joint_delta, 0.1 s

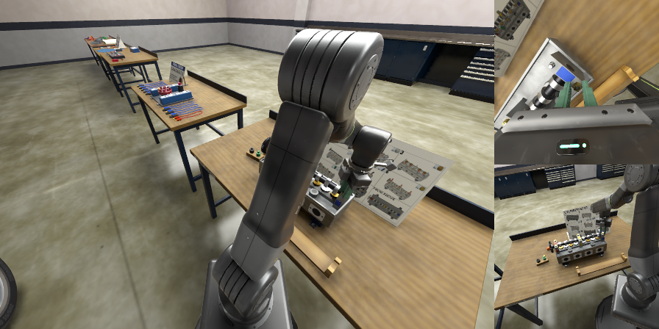R joints 45 28 90 0 61 -130, 333 -370 197, 0 0 -100, -100 9 0, 21. Torso joints 453. Base. Camera -85 -3 703, 75 -1 -66, -2 -100 0

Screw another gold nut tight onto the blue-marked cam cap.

R501499500500501500479 B500500500
